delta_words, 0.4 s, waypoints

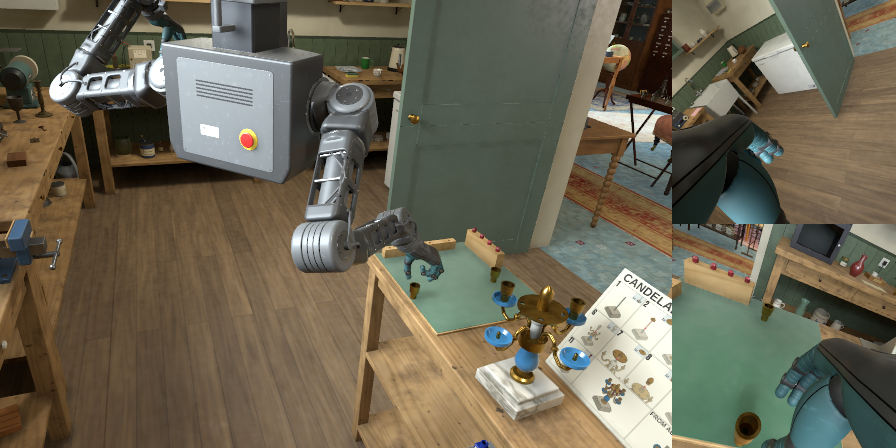R 282 756 1182, -2 98 18, 99 0 10, 43, tips 15 17 125, 23 76 126, 6 76 125, -10 40 66. L -498 290 1666, 0 100 0, -43 0 -90, 96, tips 15 12 123, 21 -106 124, 4 -106 125, -13 -107 122. Base. Camera 861, 3 46 89, 100 -6 0

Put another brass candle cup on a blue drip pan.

R left 1 down 56 away 24 tipaway 0 close 1t500500500r500500499 L right 0 B500500500
